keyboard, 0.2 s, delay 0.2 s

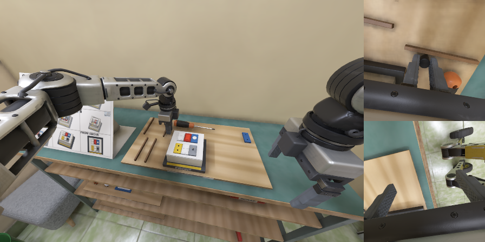R 234 265 145, 0 100 0, -18 0 -98, 107. L -59 380 425, 0 100 0, 18 0 98, 18. Base. Camera 1208, 0 61 79, 100 0 0

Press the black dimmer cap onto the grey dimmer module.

L> d8 r38 s12 x18
